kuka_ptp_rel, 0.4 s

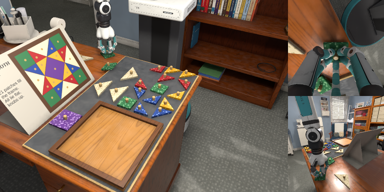R joints 33 31 140 0 9 -126, 324 -170 32, 0 0 -100, -5 100 0, 21, tips 0 -18 147, 17 -5 147, 11 15 147, -11 15 147, -17 -5 147. Torso joints 686. Base. Camera 1369 548 704, -71 -33 -63, -42 91 1

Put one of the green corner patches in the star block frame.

PTP_REL {A1 0.00, A2 0.58, A3 -0.12, A4 0.01, A5 -0.45, A6 -0.02}
GRIP(0.0)
SET_thumb({thumb_x 0.0, thumb_y 7.0, thumb_z -0.3})
SET_index({index_x -6.0, index_y 1.4, index_z -0.2})
SET_middle({middle_x -4.4, middle_y -6.2, middle_z -0.6})
SET_ring({ring_x 4.4, ring_y -6.2, ring_z -0.6})
SET_little({little_x 7.5, little_y 1.9, little_z -0.5})
